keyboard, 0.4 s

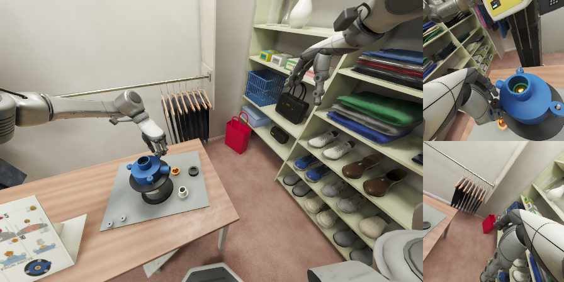R 261 172 399, 0 100 0, -13 0 99, 104, tips 9 -10 133, 25 112 135, 7 113 135, -11 113 131. L -247 468 431, -5 100 -8, -88 -1 48, 29, tips 15 -28 134, 26 -73 135, 6 -73 135, -11 -44 71. Base. Camera 699, 0 68 73, 100 0 0

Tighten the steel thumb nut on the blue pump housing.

L> s1 i2 q43 j3
